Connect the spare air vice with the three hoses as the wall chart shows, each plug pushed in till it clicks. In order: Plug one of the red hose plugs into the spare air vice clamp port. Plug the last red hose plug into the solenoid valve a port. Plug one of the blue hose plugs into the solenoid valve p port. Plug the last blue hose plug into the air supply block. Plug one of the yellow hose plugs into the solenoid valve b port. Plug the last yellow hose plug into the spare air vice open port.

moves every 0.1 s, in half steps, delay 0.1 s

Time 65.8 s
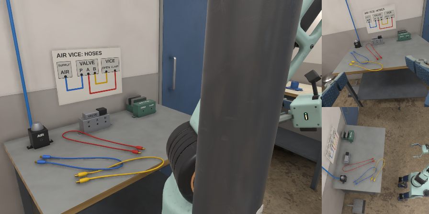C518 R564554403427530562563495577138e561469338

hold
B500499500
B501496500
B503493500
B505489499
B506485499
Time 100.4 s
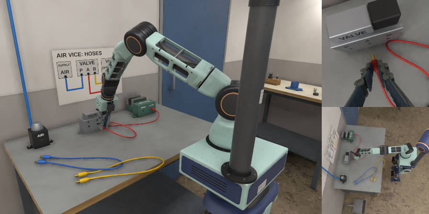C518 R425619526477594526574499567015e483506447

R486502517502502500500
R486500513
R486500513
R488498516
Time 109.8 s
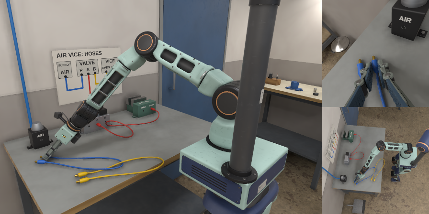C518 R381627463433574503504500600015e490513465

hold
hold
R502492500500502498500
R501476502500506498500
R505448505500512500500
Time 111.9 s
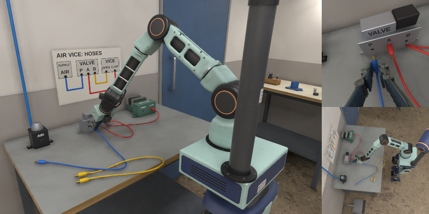C518 R416618517453574548572500569015e502498468

hold
hold
hold
R500500500
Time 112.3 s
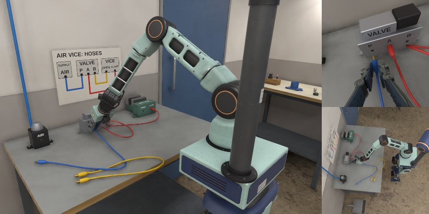C518 R416619518454574549573500568015e501499468

hold
R494500507
R488500514499502498500
R486500513
R487500511
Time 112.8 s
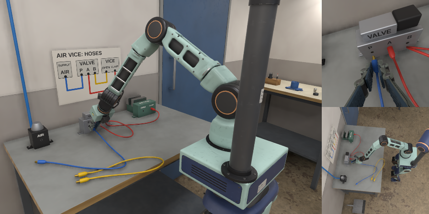C518 R414619519455575549573500568015e500500467

R489500512
R488500514
R488500514
R483500519
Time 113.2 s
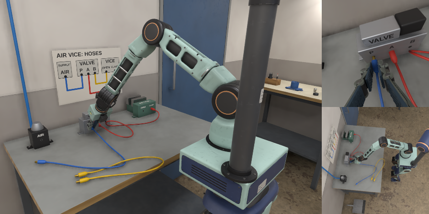C518 R412619522455575549574500568015e497501466

R483500519e487512493
R483500519e489512495
R484500517e494510501
R491500510e498504501
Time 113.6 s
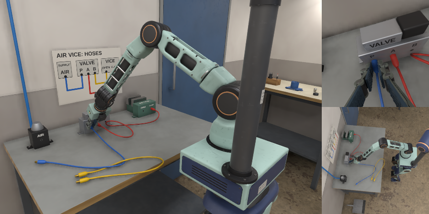C518 R410619524456576548573500568015e495503464

R497498503
R505498495
R505498495501500502500
R505498495
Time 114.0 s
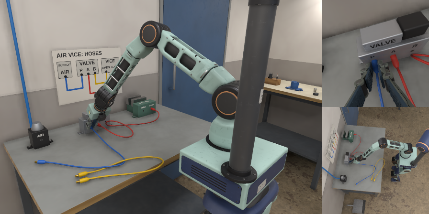C518 R410619524455575549573500568015e496502465

hold
hold
R505498495500500500514
R505498495500500500513
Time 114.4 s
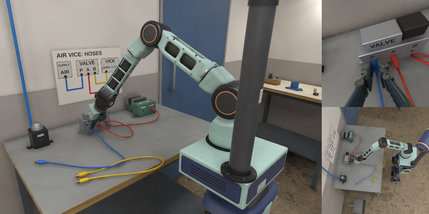C518 R410619524455575549573500568015e496503465

hold
hold
hold
hold
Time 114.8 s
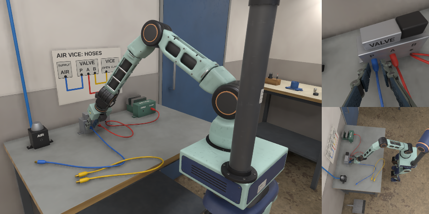C518 R411619523455575549573500568028e497502465

R500494498
R503484495
R508466485500496500500
R513446472500490500500
R506444452500482500500
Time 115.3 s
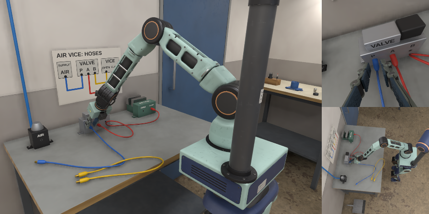C518 R411615522454575548573500569028e498499464

R490462423500474500500
R476484406499468498500
R470494402499466498500
R467498399500464500500
